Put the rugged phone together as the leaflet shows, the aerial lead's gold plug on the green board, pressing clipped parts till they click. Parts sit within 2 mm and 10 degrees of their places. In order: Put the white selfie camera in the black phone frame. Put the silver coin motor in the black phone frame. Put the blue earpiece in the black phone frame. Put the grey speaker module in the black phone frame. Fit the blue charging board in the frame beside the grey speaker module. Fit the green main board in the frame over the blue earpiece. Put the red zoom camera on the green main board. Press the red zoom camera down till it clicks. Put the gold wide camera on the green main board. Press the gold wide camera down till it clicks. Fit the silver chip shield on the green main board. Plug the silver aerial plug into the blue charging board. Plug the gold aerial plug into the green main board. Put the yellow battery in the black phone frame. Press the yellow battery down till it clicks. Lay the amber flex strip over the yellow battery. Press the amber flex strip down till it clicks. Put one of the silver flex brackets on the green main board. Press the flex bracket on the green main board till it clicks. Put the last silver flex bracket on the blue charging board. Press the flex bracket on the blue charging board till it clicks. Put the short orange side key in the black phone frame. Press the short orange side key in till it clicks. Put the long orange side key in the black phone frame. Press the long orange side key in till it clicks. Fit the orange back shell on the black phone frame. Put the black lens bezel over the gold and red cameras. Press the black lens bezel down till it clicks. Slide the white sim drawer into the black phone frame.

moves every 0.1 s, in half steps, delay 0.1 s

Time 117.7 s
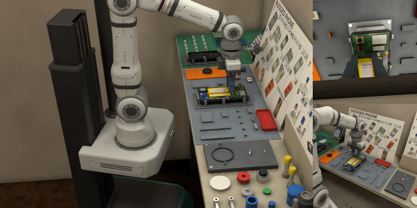C533 R551725612500600500506500400029e463635612

hold
hold
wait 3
R500492500500500500505
R501484497
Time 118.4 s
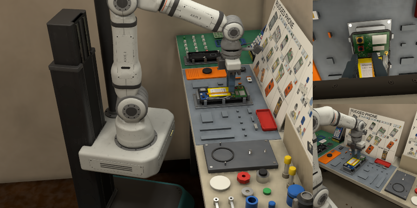C533 R551725612500600500506500400031e463635612

R506482477
R514486452
R523490425
R530494406
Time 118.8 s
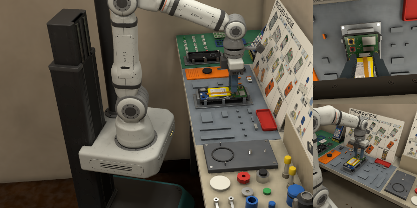C533 R553722605500600500506500400034e464635612

R533498397
R532502395
R532506395
R531510398
